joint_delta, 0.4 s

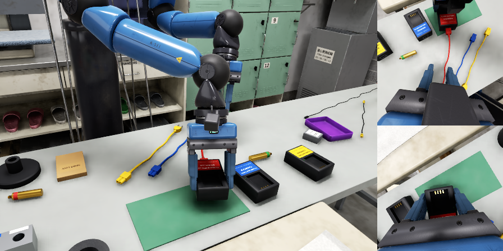R joints -32 30 47 -22 -66 -113, 593 17 855, 36 -19 -92, -46 -89 0, 65. L joints 6 -14 113 22 -81 -50, 421 168 922, 34 -33 -88, -70 -72 0, 34. Torso joints 803. Base. Camera 927 -276 1225, -72 50 -48, 55 83 3

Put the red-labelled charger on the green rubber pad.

R524528430524589368490 L510500503501492492500 B500500500
